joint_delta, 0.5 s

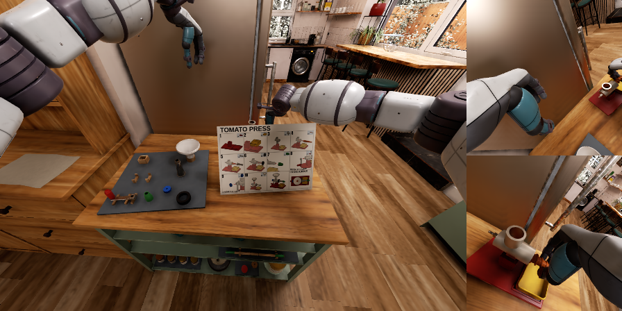R joints 118 47 -101 81 -119 58 -118, 918 -332 130, 0 2 -100, 96 -27 -1, 17, tips 21 38 153, 29 77 154, 6 74 154. L joints 128 15 -77 50 81 -74 6, 983 21 465, 3 5 -100, -88 48 0, 58, tips 21 -19 153, 30 -97 155, 6 -97 155. Torso joints 448. Base. Head -10 41. Camera 215 -14 592, 75 -13 -65, -17 -99 0

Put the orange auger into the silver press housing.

R499491501497498503505485t502528490i501482493m501490495 Lt500500500i500501500m500500500 B500500500
